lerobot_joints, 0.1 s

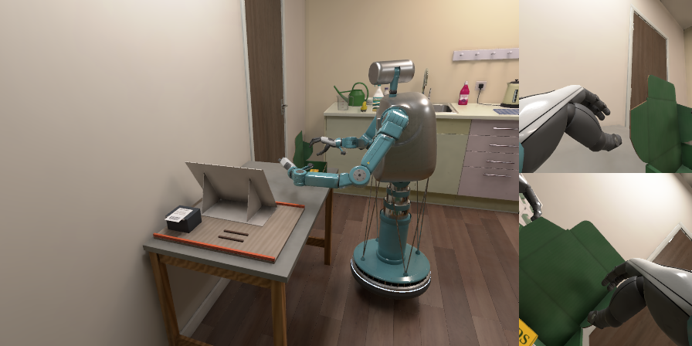R joints 29 25 -64 123 -50 -74 66, 495 -73 168, 76 -4 -65, 65 8 75, 54, tips 15 12 124, 21 82 126, 4 81 125. L joints 33 31 -13 69 124 -52 -45, 593 207 163, 15 -90 -41, -81 12 -57, 42, tips 16 -18 125, 21 -75 125, 4 -75 125. Torso joints 282. Base. Camera 186 1810 771, 32 -87 -37, -95 -32 -6
{"right_j1.pos": 29.4, "right_j2.pos": 25.3, "right_j3.pos": -64.3, "right_j4.pos": 123.2, "right_j5.pos": -49.7, "right_j6.pos": -74.4, "right_j7.pos": 66.4, "right_grip.pos": 57, "right_thumb_x.pos": 15.1, "right_thumb_y.pos": 12.0, "right_thumb_z.pos": 124.4, "right_index_x.pos": 21.4, "right_index_y.pos": 81.5, "right_index_z.pos": 125.5, "right_middle_x.pos": 4.2, "right_middle_y.pos": 81.3, "right_middle_z.pos": 125.1, "left_j1.pos": 33.5, "left_j2.pos": 30.5, "left_j3.pos": -13.4, "left_j4.pos": 69.4, "left_j5.pos": 124.0, "left_j6.pos": -52.1, "left_j7.pos": -44.5, "left_grip.pos": 44, "left_thumb_x.pos": 15.5, "left_thumb_y.pos": -18.5, "left_thumb_z.pos": 124.8, "left_index_x.pos": 20.8, "left_index_y.pos": -75.1, "left_index_z.pos": 125.2, "left_middle_x.pos": 4.0, "left_middle_y.pos": -75.5, "left_middle_z.pos": 125.2, "t1.pos": 281.7, "forward.pos": 0.0, "left.pos": 0.0, "turn_left.pos": 0.0}

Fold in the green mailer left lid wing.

{"right_j1.pos": 29.4, "right_j2.pos": 25.4, "right_j3.pos": -64.3, "right_j4.pos": 123.2, "right_j5.pos": -49.7, "right_j6.pos": -74.3, "right_j7.pos": 66.4, "right_grip.pos": 57, "right_thumb_x.pos": 14.9, "right_thumb_y.pos": 11.4, "right_thumb_z.pos": 124.3, "right_index_x.pos": 21.5, "right_index_y.pos": 81.5, "right_index_z.pos": 125.5, "right_middle_x.pos": 4.2, "right_middle_y.pos": 81.2, "right_middle_z.pos": 125.0, "left_j1.pos": 38.4, "left_j2.pos": 24.0, "left_j3.pos": -9.1, "left_j4.pos": 55.2, "left_j5.pos": 128.8, "left_j6.pos": -59.5, "left_j7.pos": -54.6, "left_grip.pos": 44, "left_thumb_x.pos": 15.5, "left_thumb_y.pos": -18.7, "left_thumb_z.pos": 124.8, "left_index_x.pos": 21.6, "left_index_y.pos": -75.2, "left_index_z.pos": 125.6, "left_middle_x.pos": 4.4, "left_middle_y.pos": -75.4, "left_middle_z.pos": 125.4, "t1.pos": 281.7, "forward.pos": 0.0, "left.pos": 0.1, "turn_left.pos": 0.0}
